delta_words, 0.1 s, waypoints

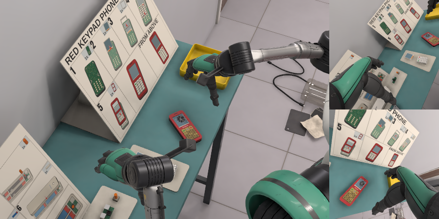R 122 1035 897, 0 100 0, -60 0 80, 96, tips 15 -12 123, 21 106 124, 4 106 125, -13 107 122, -28 104 102. L -58 968 565, 0 100 0, 60 0 -80, 96, tips 15 12 123, 21 -106 124, 4 -106 125, -13 -107 122, -28 -104 102. Base. Camera 1164, 2 78 62, 100 -2 0

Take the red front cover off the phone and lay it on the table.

R right 0 L right 0m500508500r500503501 B500499500
